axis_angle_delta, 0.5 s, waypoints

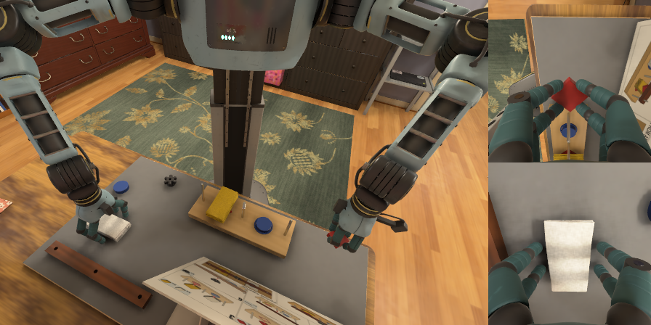R 372 -399 29, 0 0 -100, -89 45 0, 72, tips 19 -44 131, 19 44 131, -19 44 131, -19 -44 131. L 488 212 139, 1 0 -100, 88 -47 0, 16, tips 19 16 131, 19 -16 130, -19 -16 130, -19 17 131. Base. Camera 720 -85 651, -68 11 -72, 8 99 8

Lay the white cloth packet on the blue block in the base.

right position: 0.0 -0.1 0.1; rotation: -0.45 -0.89 0.07 0.1; gripper: 3.9; thumb: 0.0 1.2 0.0; index: 0.0 -1.3 -0.1; middle: 0.0 -1.3 -0.1; ring: 0.0 1.4 -0.1
left position: 0.1 -0.1 0.0; gripper: 0.1; thumb: 0.0 -0.7 -0.2; index: 0.1 1.1 -0.4; middle: 0.1 1.2 -0.4; ring: 0.1 -1.1 -0.4
base: 0.0 0.0 0.0
